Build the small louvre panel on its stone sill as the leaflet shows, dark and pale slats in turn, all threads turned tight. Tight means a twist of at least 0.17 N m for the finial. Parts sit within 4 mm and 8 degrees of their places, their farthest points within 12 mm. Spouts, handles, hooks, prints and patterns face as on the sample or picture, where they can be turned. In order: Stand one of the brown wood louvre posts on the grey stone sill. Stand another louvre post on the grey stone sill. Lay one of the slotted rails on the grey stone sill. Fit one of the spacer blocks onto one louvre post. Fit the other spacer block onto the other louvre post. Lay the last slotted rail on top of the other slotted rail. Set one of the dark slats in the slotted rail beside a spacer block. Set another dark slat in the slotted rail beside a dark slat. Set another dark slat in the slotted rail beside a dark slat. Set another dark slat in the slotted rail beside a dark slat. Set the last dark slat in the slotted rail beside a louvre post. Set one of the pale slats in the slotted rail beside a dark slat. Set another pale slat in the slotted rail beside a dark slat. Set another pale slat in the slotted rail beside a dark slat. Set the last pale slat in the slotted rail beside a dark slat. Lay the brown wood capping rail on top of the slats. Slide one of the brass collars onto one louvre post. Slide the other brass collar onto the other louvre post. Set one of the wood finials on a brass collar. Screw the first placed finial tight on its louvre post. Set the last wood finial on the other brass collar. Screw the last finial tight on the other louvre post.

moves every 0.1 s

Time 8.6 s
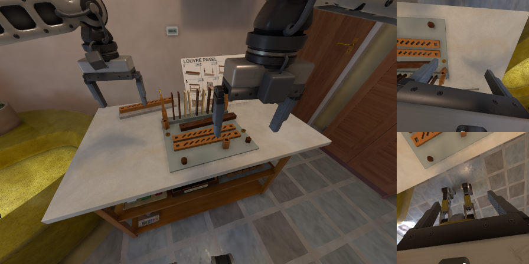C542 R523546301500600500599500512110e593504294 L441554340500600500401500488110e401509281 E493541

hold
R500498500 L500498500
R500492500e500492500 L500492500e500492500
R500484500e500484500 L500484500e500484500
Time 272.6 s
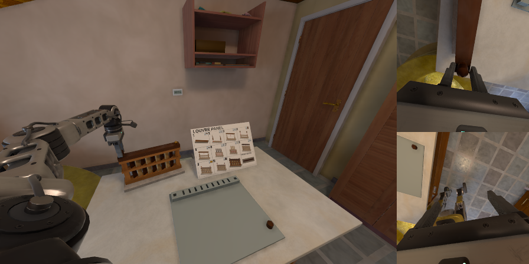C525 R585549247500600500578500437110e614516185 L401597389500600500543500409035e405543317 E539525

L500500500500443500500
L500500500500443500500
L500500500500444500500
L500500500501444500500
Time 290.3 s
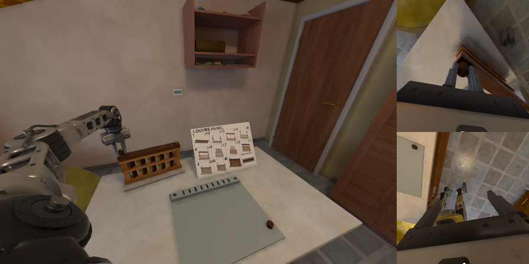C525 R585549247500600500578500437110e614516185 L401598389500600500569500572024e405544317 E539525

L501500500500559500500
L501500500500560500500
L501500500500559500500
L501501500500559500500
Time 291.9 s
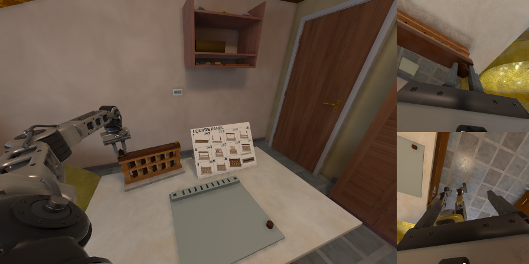C525 R585549247500600500578500437110e614516185 L401598389500600500420500440024e405544317 E539525

L500500499500519500500
hold
hold
L499501500500501500511
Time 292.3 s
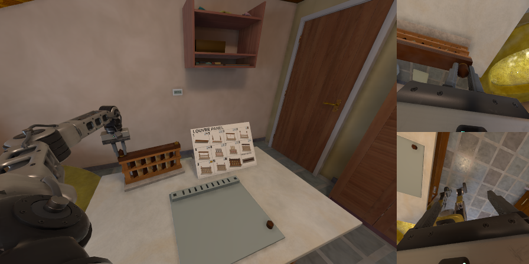C525 R585549247500600500578500437110e614516185 L401598389500600500411500453023e405544317 E539525

hold
L500500500500501500500
hold
hold
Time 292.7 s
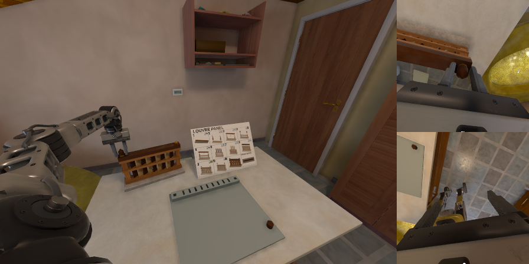C525 R585549247500600500578500437110e614516185 L401598389500600500411500454034e405544317 E539525

hold
L500500500500500500506
hold
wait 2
L499499500
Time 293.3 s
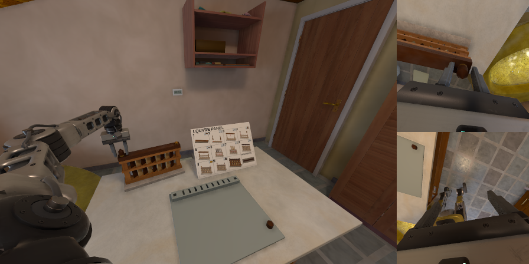C525 R585549247500600500578500437110e614516185 L401598389500600500411500454040e405544317 E539525

L499495500
L500488500
L501479500
L501474500
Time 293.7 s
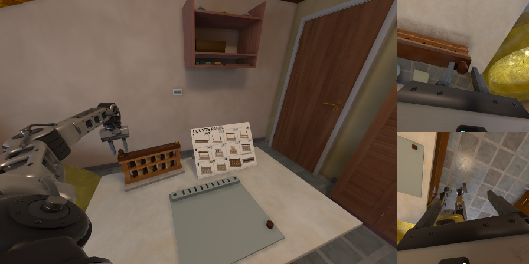C525 R585549247500600500578500437110e614516185 L401593389500600500411500454040e405543317 E539525

L500478499
L501485497
L504492491
L507497483
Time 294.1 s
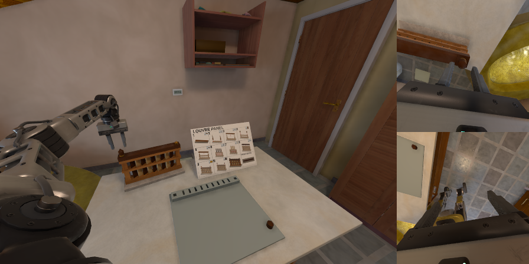C525 R585549247500600500578500437110e614516185 L402586387500600500411500454040e403541315 E539525

L511500475
L513500472500500500500
L510501477
L506501485
